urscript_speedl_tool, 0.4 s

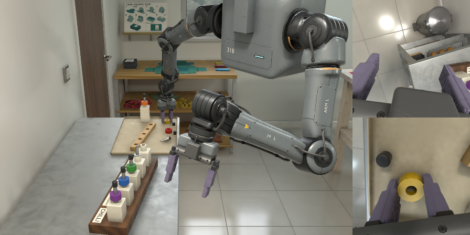R -60 771 1930, 0 100 0, -95 0 -33, 36. L 23 498 809, -27 94 -20, -89 -17 42, 94. Camera 1640, 0 36 93, 100 1 0

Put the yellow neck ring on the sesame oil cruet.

speedl(in_tool([0.050, 0.018, -0.100, 0.00, -0.01, -0.06]), a=5) # right
rq_move(183) # right
speedl(in_tool([0.000, 0.000, 0.000, 0.00, 0.00, 0.00]), a=5) # left
rq_move(0) # left
